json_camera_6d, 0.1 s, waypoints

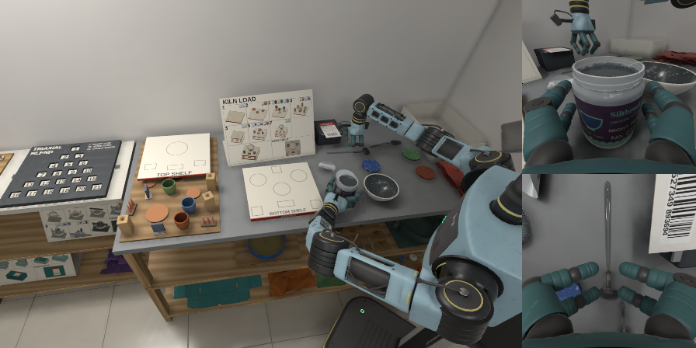R 425 -139 1357, -2 70 72, -10 -71 69, 22, tips 19 -19 109, 19 19 109, -19 19 109, -19 -19 109. L 341 61 1161, 58 -51 64, 81 43 -39, 100, tips 19 58 131, 19 -58 131, -19 -58 131, -19 58 131. Base. Camera 918, 2 -70 -72
{"right": {"position": [0.425, -0.139, 1.357], "rotation": [-0.995, 0.059, -0.082, -0.100, -0.713, 0.694], "gripper": 0.022, "thumb": [0.019, -0.019, 0.109], "index": [0.019, 0.019, 0.109], "middle": [-0.019, 0.019, 0.109], "ring": [-0.019, -0.019, 0.109]}, "left": {"position": [0.341, 0.061, 1.161], "rotation": [0.073, -0.745, -0.663, 0.812, 0.431, -0.395], "gripper": 0.100, "thumb": [0.019, 0.058, 0.131], "index": [0.019, -0.058, 0.131], "middle": [-0.019, -0.058, 0.131], "ring": [-0.019, 0.058, 0.131]}, "base": [0.000, 0.000, 0.000]}

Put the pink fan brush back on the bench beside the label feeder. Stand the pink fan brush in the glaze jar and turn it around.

{"right": {"position": [0.425, -0.135, 1.361], "rotation": [-0.995, 0.059, -0.082, -0.100, -0.713, 0.694], "gripper": 0.021, "thumb": [0.019, -0.019, 0.109], "index": [0.019, 0.020, 0.109], "middle": [-0.019, 0.019, 0.109], "ring": [-0.019, -0.019, 0.109]}, "left": {"position": [0.341, 0.061, 1.161], "rotation": [0.073, -0.746, -0.662, 0.812, 0.431, -0.395], "gripper": 0.098, "thumb": [0.019, 0.055, 0.131], "index": [0.019, -0.056, 0.131], "middle": [-0.019, -0.056, 0.131], "ring": [-0.019, 0.056, 0.131]}, "base": [0.000, 0.000, 0.000]}
